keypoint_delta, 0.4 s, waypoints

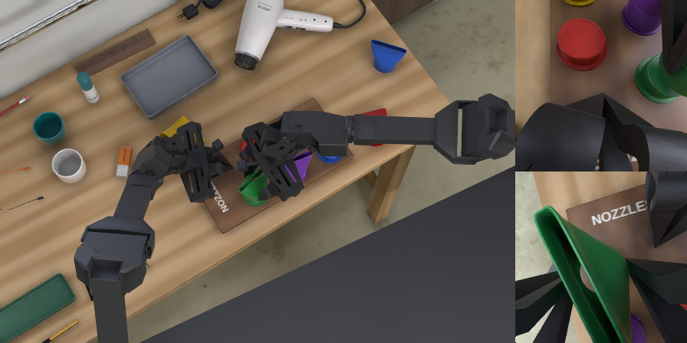R -41 1530 508, -31 93 -19, -50 1 87, 48. L -100 1569 556, 57 81 13, 20 2 -98, 0. Camera 1596, -2 94 33, 100 3 0

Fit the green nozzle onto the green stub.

R501509501493501510505500493
